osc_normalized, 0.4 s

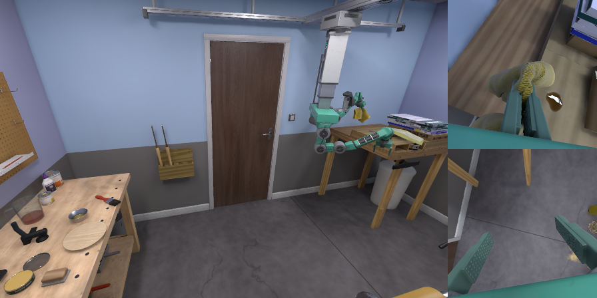R 540 -207 1239, 22 33 -92, 84 -54 1, 104. L 589 645 1469, 49 42 -77, 65 -76 0, 6. Base. Camera -441 -2218 1989, -25 88 -40, 96 27 0

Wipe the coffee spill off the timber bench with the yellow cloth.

[0.000, 0.000, 0.000, 0.000, 0.000, 0.000, -1.00, 0.161, -0.190, -0.144, 0.001, -0.001, -0.054, 0.89, 0.000, 0.000, 0.000]
